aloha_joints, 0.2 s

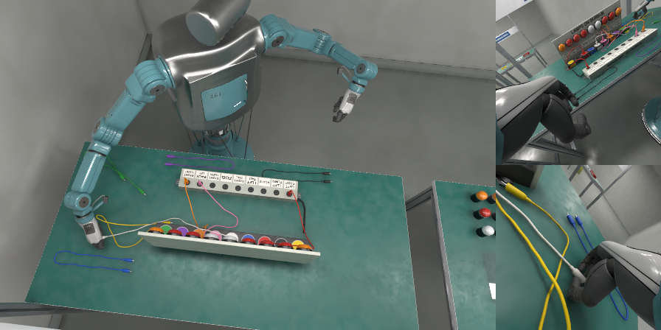R joints -6 46 32 60 66 -48 -43, 328 -690 -4, 0 -9 -100, 98 -19 1, 4, tips 17 33 106, 18 61 107, 6 44 74. L joints -2 58 22 105 93 -86 -29, 367 402 189, -17 -20 -97, -77 64 0, 10, tips 18 -29 106, 18 -65 107, 6 -44 74. Torso joints 353. Base. Camera 818 -320 1293, -35 23 -91, 49 87 3
[-0.034, 1.005, 0.376, 1.828, 1.626, -1.496, -0.509, 0.10, 0.018, -0.029, 0.106, 0.018, -0.065, 0.107, 0.006, -0.044, 0.074, -0.099, 0.798, 0.561, 1.055, 1.147, -0.840, -0.750, 0.04, 0.017, 0.033, 0.106, 0.018, 0.061, 0.107, 0.006, 0.044, 0.074, 0.353, 0.000, 0.000, 0.000]

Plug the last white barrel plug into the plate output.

[-0.033, 1.006, 0.376, 1.831, 1.626, -1.496, -0.506, 0.11, 0.018, -0.029, 0.106, 0.017, -0.065, 0.107, 0.006, -0.044, 0.074, -0.096, 0.797, 0.556, 1.045, 1.147, -0.840, -0.756, 0.00, 0.017, 0.035, 0.106, 0.018, 0.057, 0.108, 0.006, 0.044, 0.074, 0.353, 0.000, 0.000, 0.000]
